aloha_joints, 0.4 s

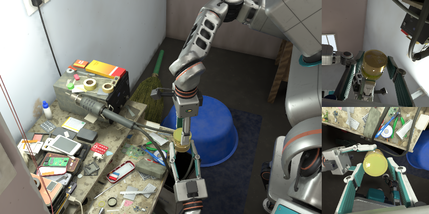R joints 142 -7 -96 85 -108 100 -151, 560 119 214, -1 0 -100, 50 -87 0, 59. L joints 59 55 -71 107 20 58 -12, 555 128 146, 46 -80 38, 87 50 0, 57. Torso joints 55. Camera 393 802 1036, 24 -66 -71, -94 -34 1
[1.028, 0.969, -1.245, 1.865, 0.344, 1.005, -0.214, 0.39, 2.482, -0.114, -1.682, 1.484, -1.885, 1.750, -2.631, 0.41, 0.055]

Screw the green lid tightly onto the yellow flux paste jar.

[1.028, 0.969, -1.244, 1.866, 0.345, 1.005, -0.216, 0.31, 2.475, -0.096, -1.680, 1.583, -1.969, 1.709, -2.388, 0.35, 0.055]
